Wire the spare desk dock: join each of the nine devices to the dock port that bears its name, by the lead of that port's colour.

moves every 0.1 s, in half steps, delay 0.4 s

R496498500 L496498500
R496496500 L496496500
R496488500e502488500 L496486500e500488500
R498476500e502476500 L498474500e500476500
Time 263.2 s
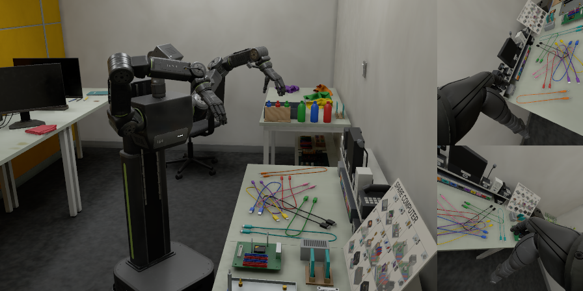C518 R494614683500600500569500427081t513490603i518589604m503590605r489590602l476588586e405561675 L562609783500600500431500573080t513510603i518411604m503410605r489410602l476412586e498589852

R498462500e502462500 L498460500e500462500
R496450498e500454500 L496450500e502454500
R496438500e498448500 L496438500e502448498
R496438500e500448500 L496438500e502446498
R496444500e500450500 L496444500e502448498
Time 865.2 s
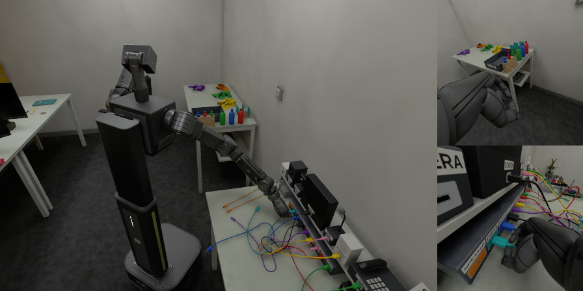C533 R594747460555583511519500402004t514527591i515552592m505536562r492534557l482533550e510675514 L391686622545587479458500409004t515473591i515449592m506464562r492466556l482467550e380581595

R425452487500478500500m500500499
R421444492500464500500
R431444503499450502500e397568475
R447448513499440504500e421554463
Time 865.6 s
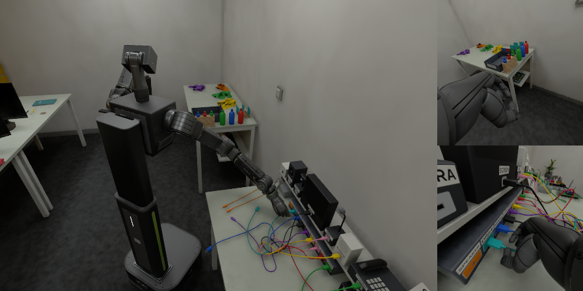C533 R588742459553584511521500402005t515527591i515552592m505537563r492534556l482533550e503680518 L392686622545587479458500409004t515473591i515449592m506464562r492466556l482467550e380581595

R458454518497436503500e434548446
R463456517497434503500e443546434
R461456517497434503500
R461456517497434503500
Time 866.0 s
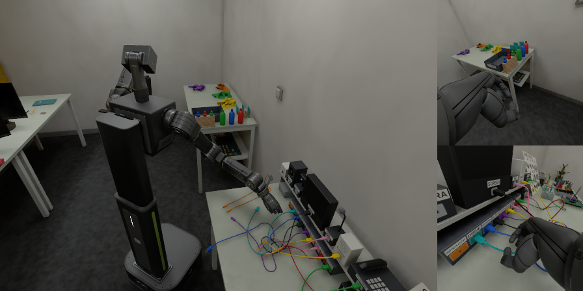C533 R577733458549584522541500409004t515528591i515552592m505536562r492534556l482533550e485691515 L391686622545587479458500409004t515473591i515449592m506464562r492466556l482467550e380581595

R465460516497440503500
R470464513497448503500
R477472509499462502500
R484482504499474502500e490508458
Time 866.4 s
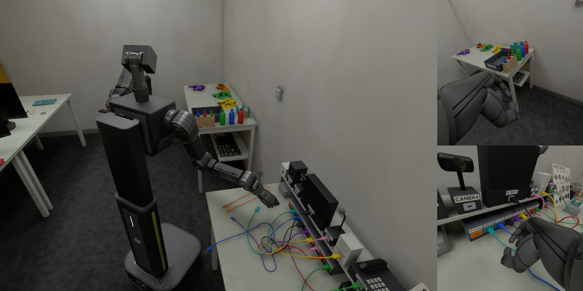C533 R568724463533586538577499436004t515528591i515552592m505536562r492534556l482533550e476699503 L391686622545587479458500409004t515473591i515449592m506464562r492466556l482467550e380581595

R492492500500486500500
R496496499500492500500
hold
hold
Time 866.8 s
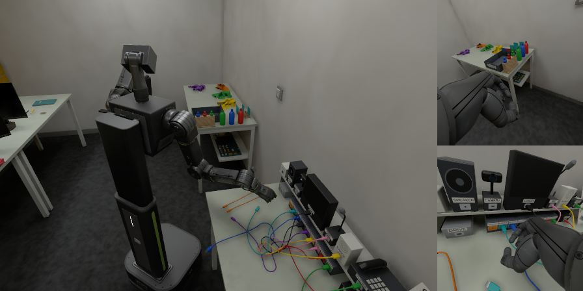C533 R564719466520587544591500459004t515528591i515552592m505536562r492534556l482533550e473701494 L391686622545587479458500409004t515473591i515449592m506464562r492466556l482467550e380581595

R499500498
hold
hold
hold
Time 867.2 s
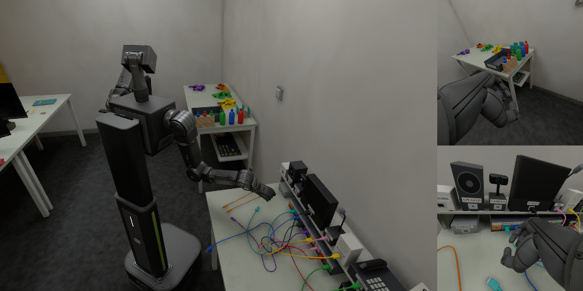C533 R563719466519588545592500462004t515528591i515552592m505536562r492534556l482533550e473701492 L391686622545587479458500409004t515473591i515449592m506464562r492466556l482467550e380581595

R501500496
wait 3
R498500499 B501501499
B507507491
B518517477
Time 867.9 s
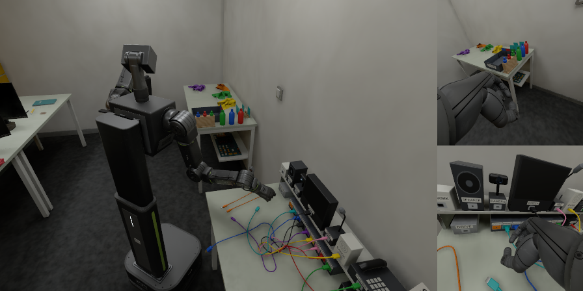C533 R563719466519588545592500462004t515528591i515552592m505536562r492534556l482533550e473701492 L391686622545587479458500409004t515473591i515449592m506464562r492466556l482467550e380581595

B529527463
B535532455
B534532457
B526525466
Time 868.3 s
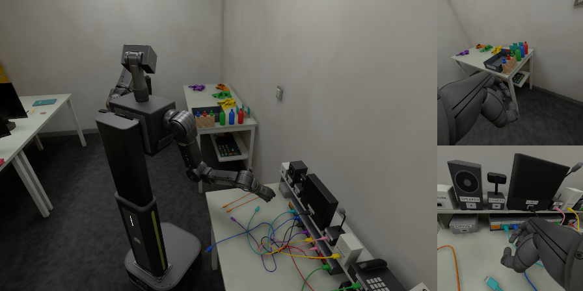C533 R560719464521587544591500458004t515528591i515552592m505536562r492534556l482533550e471701494 L396685627544587478454501411004t515473591i515449592m506464562r492466556l482467550e382581600

B514514481
hold
hold
hold
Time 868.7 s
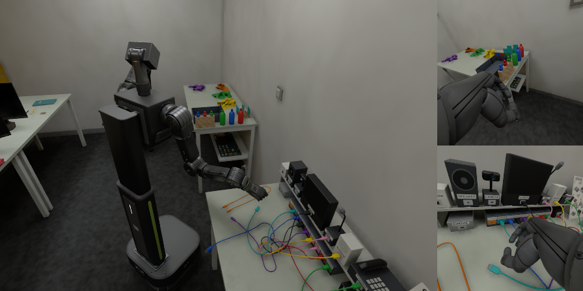C533 R553718467525588541586499448004t515528591i515552592m505536562r492534556l482533550e467701505 L406687648542586472445499417004t515473591i515449592m506464562r492466556l482467550e391581621

hold
hold
hold
hold
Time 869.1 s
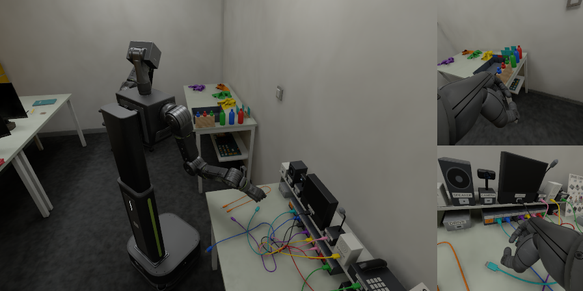C533 R552719463526587541585500447004t515528591i515552592m505536562r492534556l482533550e467702505 L408685645541587472444500417004t515473591i515449592m506464562r492466556l482467550e392581622

R498500493
hold
hold
hold
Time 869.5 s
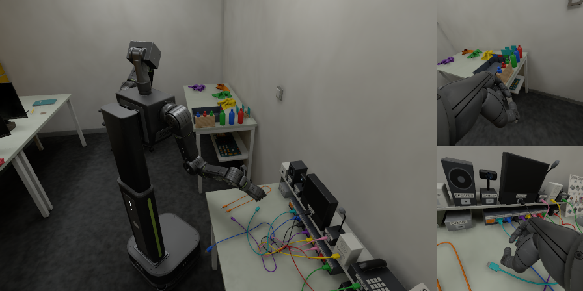C533 R552719466526588541585500447004t515528591i515552592m505536562r492534556l482533550e467701505 L408686647541587472444500417004t515473591i515449592m506464562r492466556l482467550e392581622

R498502499t500499500i500501500
R498518499t499493500i499506500e484504490
R497538497t499492501i499507500e469506477
R497562497t499493500e455508466
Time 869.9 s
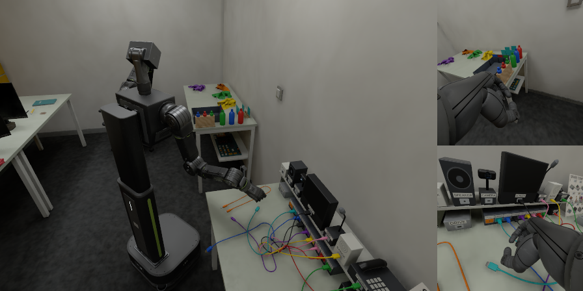C533 R552719465526588541585500447004t515528591i515552592m505536562r492534556l482533550e467701505 L408686647541587472444500417004t515473591i515449592m506464562r492466556l482467550e392581622

R497580497e451508458
R497590497t500499499e450506452
R497590497e457502450
R497576497500502500500e466498454
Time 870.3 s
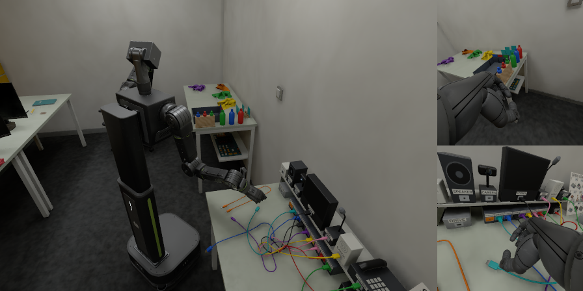C533 R552725465526588541585500447014t514520591i514558592m505536562r492534556l482533550e463702502 L408686647541587472444500417004t515473591i515449592m506464562r492466556l482467550e392581622

R497556497e475498461
R498532499e486498476
R498514499
hold
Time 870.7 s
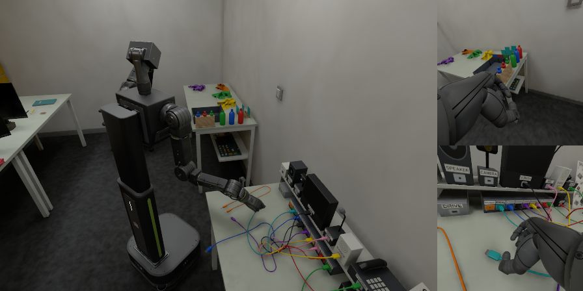C533 R552741465525588541585500447016t514520590i514559592m505536563r492534556l482533550e455703493 L408686647541587472444500417004t515473591i515449592m506464562r492466556l482467550e392581622

hold
hold
R507508512e501500496
R512518524e502500492
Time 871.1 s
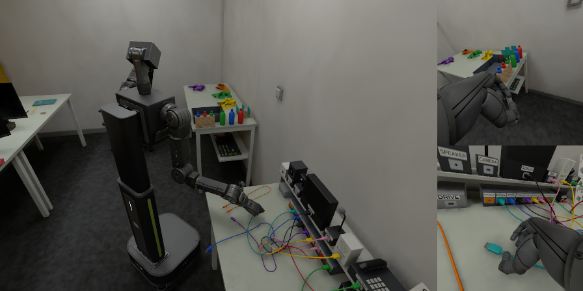C533 R552745465526588541585500447016t514520590i514559592m505536563r492534556l482533550e453703490 L408686647541587472444500417004t515473591i515449592m506464562r492466556l482467550e392581622

R514526526e504500493
R511530519e507500498
R506530508e508500500
R501528502e506500502
R498518499e504500501
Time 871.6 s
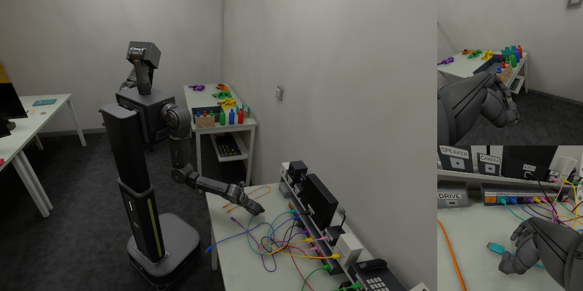C533 R553747467526588541585500447016t514520590i514559592m505536563r492534556l482533550e453703489 L408686647541587472444500417004t515473591i515449592m506464562r492466556l482467550e392581622

Re502500501
hold
hold
R498506499497498503500t500502501i500498501
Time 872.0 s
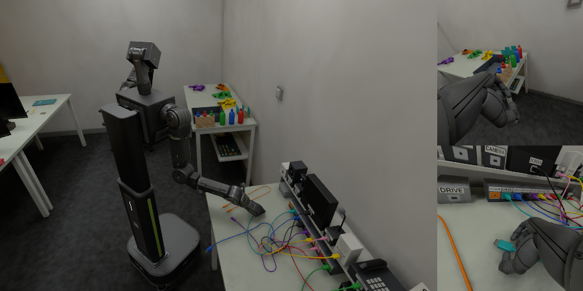C533 R554752469526588541585500447015t514519590i514559591m505536563r492534556l482533550e454703489 L408686647541587472444500417004t515473591i515449592m506464562r492466556l482467550e392581622

R498506499493500504500t500504501i500496501
R498506499495500505500
R500506500497500503500t499504500i500495500
Ri500495500
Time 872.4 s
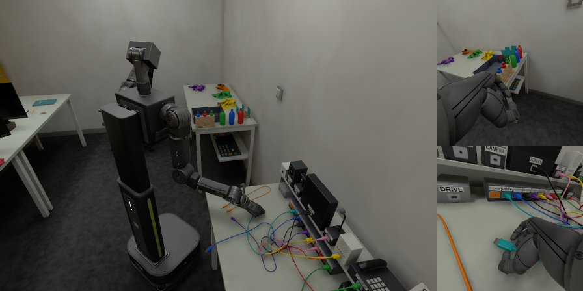C533 R554752469526588540585500447015t515520590i514559591m505536563r492534556l482533550e454703489 L408686647541587472444500417004t515473591i515449592m506464562r492466556l482467550e392581622

Rt499503500
Ri500496500
R499502498t499503500i500496500
R498492499t499503500i500496500
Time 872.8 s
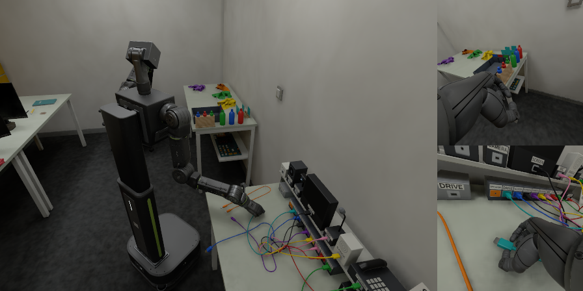C533 R554752469524590538585500447009t516523590i515553591m505536562r492534556l482533550e455703490 L408686647541587472444500417004t515473591i515449592m506464562r492466556l482467550e392581622

R501480502500502500500t499504498i500496498
R509476513501510498500t501513493i503488492m500500498r500500498l500500498e501502519
R517478523501520498500t502515492i503486491m500500497e506502533
R528484542501534498500t501512495i501488494r500500497e517502556
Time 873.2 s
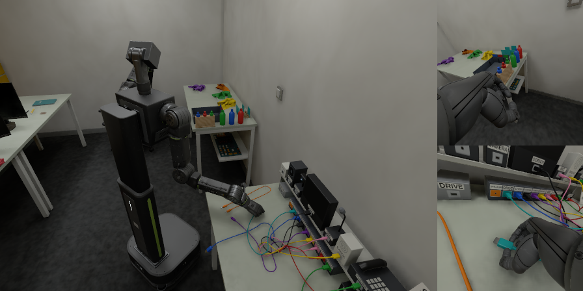C533 R554751469523590538585500447006t515525591i515551592m505536562r492534556l482533550e455703490 L408686647541587472444500417004t515473591i515449592m506464562r492466556l482467550e392581622

R541486558499544498500m500500497l501500498e528498582
R550486571499554496500t502513494i501487493r500500498e543492606
R557484577497558495500t502516492i502484490m501500497r500500498l500500498e556480620
R558482579497562495500t503518490i504482488r500500498l500500498e564470620
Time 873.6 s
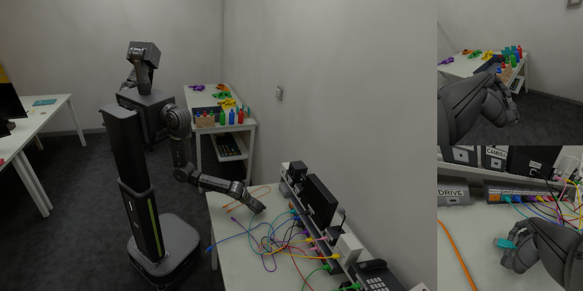C533 R557748473528589535579500438004t515526590i517550591m505536560r492534554l482533548e455703495 L408686646541587472444500417004t515473591i515449592m506464562r492466556l482467550e392581622

R558482579497560497500t503521487i505480485m500500497r500500498e570462603
R556488570497552497500t503523485i505479483r500500498l500500498e567466567
R553494559497542497500t503525482i506477481m500500498r500500498e566472532
R551506542497530497500m500501498r500501498l500501498e566476507
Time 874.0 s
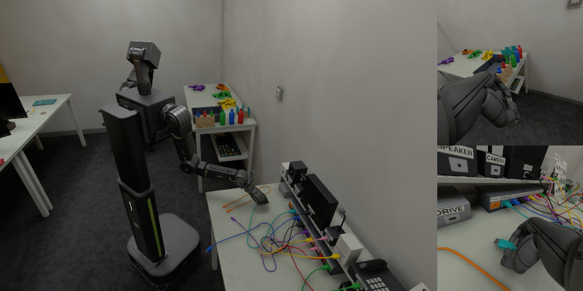C533 R567746486540589522553497415005t515526591i515550592m506536557r492534551l482533546e464700514 L408686647541587472444500417004t515473591i515449592m506464562r492466556l482467550e392581622

R550516530498522499500e568476499
R545520518500514500500t502521486i505480485r500501499
R538518514m500501499r499501499l500501499
R523512508t502523484i505478483
